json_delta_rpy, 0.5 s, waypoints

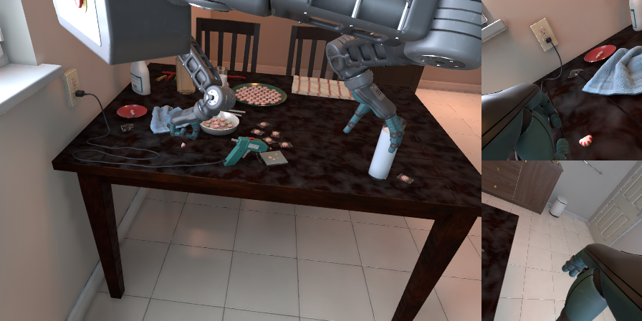R 486 -293 232, 1 3 -100, 35 -94 -2, 96, tips 15 -12 123, 21 106 124, 4 106 125, -13 107 122. L 235 219 50, -1 19 -98, 69 -71 -14, 10, tips 17 -29 106, 18 -65 108, 6 -44 74, -10 -40 66. Base. Camera -262 -703 649, 53 65 -55, 80 -60 6

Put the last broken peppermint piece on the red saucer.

{"right": {"position": {"x": 0.0, "y": 0.2, "z": -0.1}}, "left": {"position": {"x": 9.1, "y": 16.0, "z": -27.0}, "rotation": {"roll": 0.0, "pitch": 0.0, "yaw": 1.9}, "grip": 0.15, "thumb": {"thumb_x": 0.0, "thumb_y": 3.0, "thumb_z": 1.0}, "index": {"index_x": -1.0, "index_y": -3.0, "index_z": 0.0}, "middle": {"middle_x": -0.8, "middle_y": -0.1, "middle_z": -0.3}, "ring": {"ring_x": 0.0, "ring_y": 0.0, "ring_z": -0.7}}, "base": {"forward": -0.1, "left": 0.0, "turn_left": 0.0}}
